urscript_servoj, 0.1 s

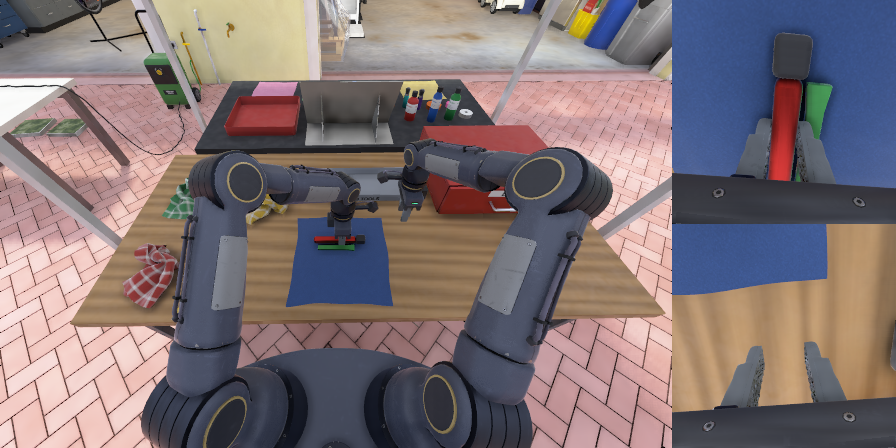R joints 6 45 12 76 -33 64 -71, 569 -216 92, 1 0 -100, 100 0 1, 35. L joints -19 61 10 78 -33 56 -43, 518 -20 24, 0 0 -100, -100 0 0, 22. Torso joints 465. Base. Head 0 52. Camera 50 -1 693, 62 0 -78, 0 -100 0
servoj([0.0994, 0.7888, 0.2157, 1.3320, -0.5698, 1.1161, -1.2415]) # right
rq_move(175) # right
servoj([-0.3304, 1.0602, 0.1755, 1.3555, -0.5819, 0.9742, -0.7470]) # left
rq_move(205) # left
set_torso([0.465])
set_base([0.000, 0.000, 0.0000])
set_head([-0.0013, 0.8997])

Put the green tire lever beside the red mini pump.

servoj([-0.3287, 1.0645, 0.1737, 1.3571, -0.5839, 0.9681, -0.7466]) # left
rq_move(213) # left
